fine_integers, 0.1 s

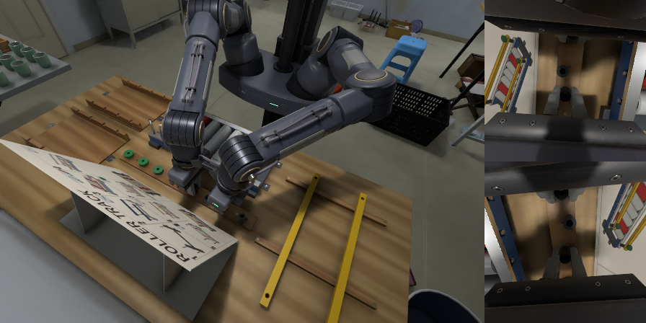R 634 25 829, 0 0 -100, 100 3 0, 16. L 635 118 829, 0 -19 -98, -100 -2 0, 17. Camera 878 279 1372, -57 -27 -77, -50 86 7
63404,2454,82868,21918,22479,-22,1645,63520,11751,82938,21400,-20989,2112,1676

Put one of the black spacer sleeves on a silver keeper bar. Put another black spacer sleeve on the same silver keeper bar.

63368,2296,84159,21919,22480,-27,0,63430,11856,84321,21400,-20988,2111,30
